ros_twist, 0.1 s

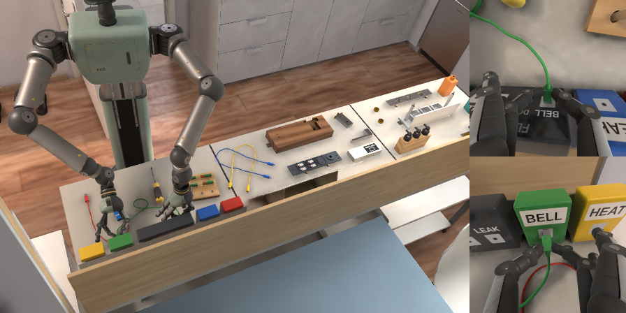R 709 -56 57, 88 12 -45, 15 -99 2, 9, tips 0 -15 144, 23 77 145, 0 12 146, -23 77 145. L 670 193 63, 15 -8 -99, -10 99 -9, 9, tips 0 14 143, 23 -86 142, 0 -13 145, -23 -78 145. Base. Camera 1575 116 1558, -61 19 -77, 20 98 7

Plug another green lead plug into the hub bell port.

right_twist: {linear: {x: 0.000, y: 0.000, z: 0.000}, angular: {x: 0.00, y: 0.00, z: 0.00}}
right_gripper: {position: 0.000}
right_thumb: {thumb_x: 0.000, thumb_y: -0.009, thumb_z: 0.009}
right_index: {index_x: 0.000, index_y: 0.007, index_z: -0.009}
right_middle: {middle_x: 0.000, middle_y: 0.000, middle_z: 0.000}
right_ring: {ring_x: 0.000, ring_y: 0.010, ring_z: -0.010}
left_twist: {linear: {x: 0.022, y: 0.007, z: -0.004}, angular: {x: 0.00, y: 0.00, z: 0.00}}
left_gripper: {position: 0.000}
left_thumb: {thumb_x: 0.000, thumb_y: 0.000, thumb_z: 0.000}
left_index: {index_x: 0.000, index_y: 0.000, index_z: 0.000}
left_middle: {middle_x: 0.000, middle_y: 0.000, middle_z: 0.000}
left_ring: {ring_x: 0.000, ring_y: 0.000, ring_z: 0.000}
cmd_vel: {linear: {x: 0.000, y: 0.000}, angular: {z: 0.00}}
